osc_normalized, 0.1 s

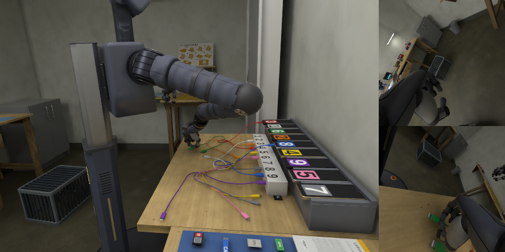R 294 -70 20, 18 5 -98, -26 97 0, 0, tips 16 38 106, 19 51 108, 7 45 64, -10 43 57, -22 41 52. L 389 412 147, -19 -7 -98, 34 -94 0, 7, tips 18 -32 107, 18 -62 108, 7 -44 74, -10 -40 66, -21 -39 59. Base. Camera -198 -1008 432, 44 86 -28, 88 -47 -5

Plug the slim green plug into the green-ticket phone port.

[0.027, -0.010, 0.058, -0.007, -0.001, 0.098, 1.00, 0.000, 0.000, 0.000, 0.000, 0.000, 0.000, 0.000, 0.000, 0.000, 0.000, 0.000, 0.000, 0.000, 0.000, 0.000, 0.000, 0.000, 0.000, 0.000, 0.000, 0.000, 0.87, 0.000, 0.000, 0.000, 0.000, 0.000, 0.000, 0.000, 0.000, 0.000, 0.000, 0.000, 0.000, 0.000, 0.000, 0.000, 0.000, 0.000, 0.000]
